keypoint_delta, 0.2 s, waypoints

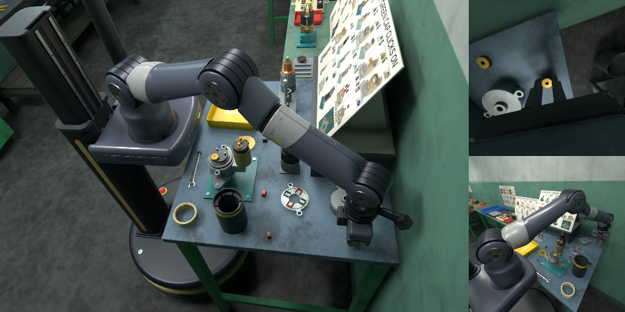R 179 771 356, -1 100 0, -19 -1 -98, 21. Base. Camera 793, -11 76 64, 99 14 0

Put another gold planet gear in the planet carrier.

R497469504501500495497500507 B500500500
